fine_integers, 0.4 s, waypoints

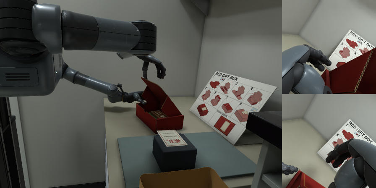R 573 212 1096, 13 3 -99, 98 12 13, 66, tips 17 6 123, 27 88 125, 6 88 125, -16 89 121. L 578 257 944, 57 -79 -21, -82 -55 -16, 84, tips 21 4 124, 28 -97 125, 6 -96 125, -17 -97 121. Base. Camera 209 -699 1275, 30 91 -27, 95 -30 5
57346,21219,109643,20201,22951,1674,6615,1698,557,12332,2733,8812,12480,560,8831,12482,-1634,8880,12105,57843,25705,94418,18076,-11259,15901,8410,2145,405,12399,2814,-9674,12491,560,-9636,12481,-1706,-9681,12121,0,0,0

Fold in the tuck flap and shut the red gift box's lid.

57670,21295,109494,20201,22955,1661,6710,1686,457,12294,2761,8798,12474,560,8822,12445,-1682,8906,12107,57862,25727,94024,18085,-11324,15985,8336,1024,293,12279,2823,-9622,12473,560,-9623,12462,-1732,-9720,12132,7,0,-5
